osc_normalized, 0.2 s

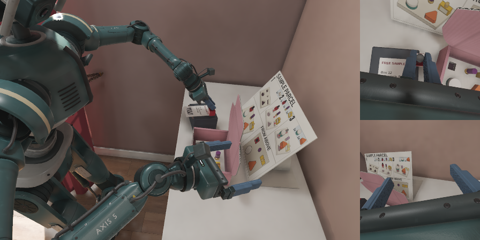R 557 -250 339, 92 34 -17, 35 -94 0, 110. L 584 231 144, 65 1 -76, 0 -100 -1, 15. Base. Camera 390 -603 764, 5 76 -65, 100 -3 5

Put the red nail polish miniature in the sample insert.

[0.000, 0.000, 0.000, 0.000, 0.000, 0.000, -1.00, 0.042, -0.294, -0.003, -0.005, -0.009, -0.139, 0.86, 0.000, 0.000, 0.000]
